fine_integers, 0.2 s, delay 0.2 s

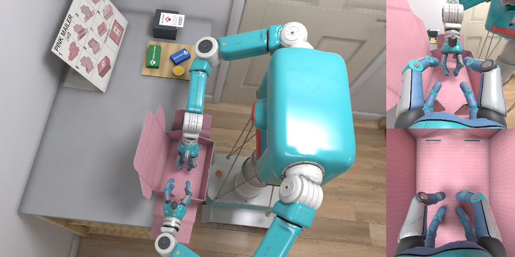R 375 124 872, 4 47 -88, 66 -68 -33, 32, tips 0 -22 123, 22 0 123, 0 23 123, -22 0 123. L 388 238 969, -7 -99 -15, -71 -5 70, 62, tips 0 39 123, 37 0 122, 0 -36 123, -37 0 122. Base. Camera 365 531 2115, 0 -42 -91, -99 -10 5
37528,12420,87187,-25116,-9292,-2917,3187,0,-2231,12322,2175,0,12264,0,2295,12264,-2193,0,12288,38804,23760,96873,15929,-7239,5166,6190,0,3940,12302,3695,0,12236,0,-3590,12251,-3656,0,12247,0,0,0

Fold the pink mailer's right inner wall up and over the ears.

37517,12240,86424,-25177,-9254,-2834,4827,0,-2239,12321,2209,0,12276,0,3946,12670,-3928,0,12681,38737,23364,95902,16198,-7336,5059,3084,0,3134,12280,3153,0,12307,0,-3177,12321,-3102,0,12307,1,-2,2
